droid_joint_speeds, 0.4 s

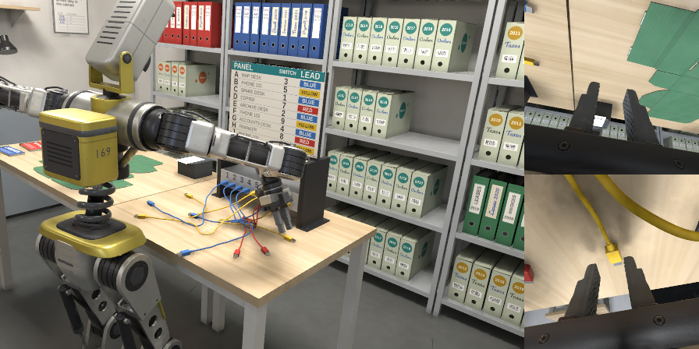R joints 69 51 -93 93 59 -95 146, 431 -356 44, -7 -46 -89, 99 -15 0, 29. L joints 72 100 -81 129 75 -53 24, 379 378 185, 49 -9 -87, 18 98 0, 29. Torso joints 444. Base. Camera -805 -940 647, 84 46 -30, 50 -86 7

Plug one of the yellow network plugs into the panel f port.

[-0.01, -0.01, -0.16, -0.07, -0.09, 0.17, -0.08, 0.74, 0.01, 0.00, 0.01, 0.00, 0.01, -0.01, 0.00, 0.74, -0.004, 0.000, 0.000, 0.000]
